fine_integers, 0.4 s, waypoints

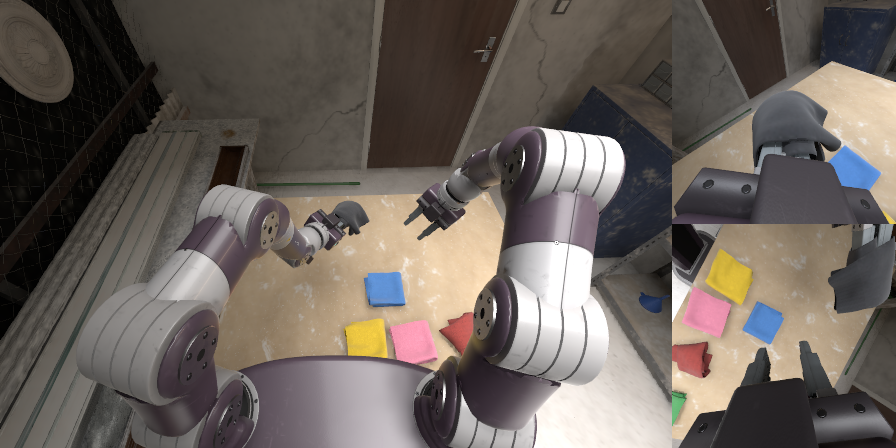R 470 -209 1201, 6 37 -93, 71 63 30, 40. L 541 -21 1156, 75 -52 -40, -64 -70 -30, 10. Base. Head 0 52. Camera 18 0 1795, 62 0 -79, 0 -100 0
47038,-20925,120090,-11744,-27548,-5717,3958,54108,-2089,115580,22450,-11346,16277,1018,0,0,0,-7,9060

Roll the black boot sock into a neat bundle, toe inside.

47134,-20972,120047,-11737,-27536,-5718,3958,53340,-1969,114424,22486,-11286,16112,561,-3,2,0,-10,9061
